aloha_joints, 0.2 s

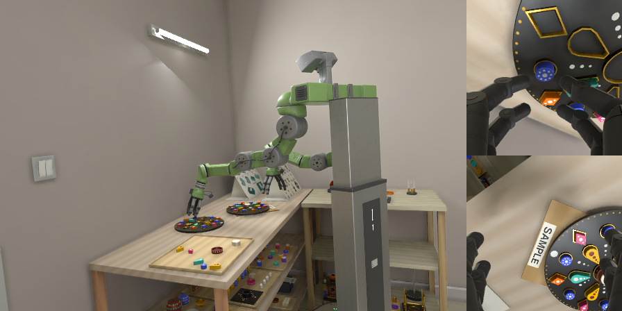R joints -19 -10 74 47 122 146 51, 495 -55 118, 0 0 -100, 0 100 0, 126, tips 18 -74 147, 18 74 147, -18 74 147, -18 -74 147. L joints 15 36 35 15 7 -88 -6, 669 432 50, 13 35 -93, -94 35 0, 31, tips 18 24 147, 18 -23 146, -18 -23 147, -18 23 146. Torso joints 692. Base. Camera -940 1307 497, 80 -60 -7, -60 -80 -7
[0.257, 0.626, 0.613, 0.265, 0.121, -1.532, -0.106, 0.25, 0.018, 0.024, 0.147, 0.018, -0.023, 0.146, -0.018, -0.023, 0.147, -0.018, 0.023, 0.146, -0.330, -0.169, 1.294, 0.825, 2.125, 2.541, 0.885, 1.00, 0.018, -0.074, 0.147, 0.018, 0.074, 0.147, -0.018, 0.074, 0.147, -0.018, -0.074, 0.147, 0.692, 0.000, 0.000, 0.000]

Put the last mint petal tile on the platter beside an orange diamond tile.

[0.288, 0.486, 0.761, 0.344, 0.182, -1.635, -0.107, 0.25, 0.018, 0.024, 0.146, 0.018, -0.024, 0.146, -0.018, -0.023, 0.147, -0.018, 0.023, 0.146, -0.331, -0.172, 1.297, 0.826, 2.123, 2.543, 0.884, 1.00, 0.018, -0.074, 0.147, 0.018, 0.074, 0.147, -0.018, 0.074, 0.147, -0.018, -0.074, 0.147, 0.691, 0.000, 0.000, 0.000]
